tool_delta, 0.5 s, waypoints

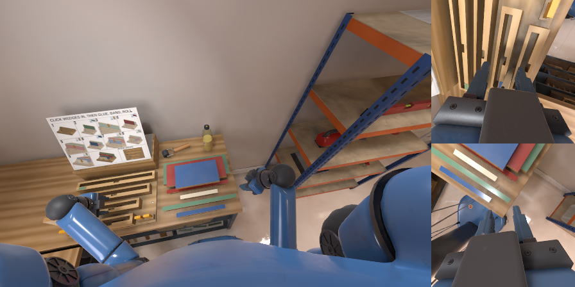R 131 664 266, -34 91 25, 60 0 80, 36. L -497 745 193, -5 96 27, 18 27 -95, 48. Base. Camera 918, 0 81 58, 100 0 0

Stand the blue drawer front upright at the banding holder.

R500500500 L688476513521501500500 B500500500
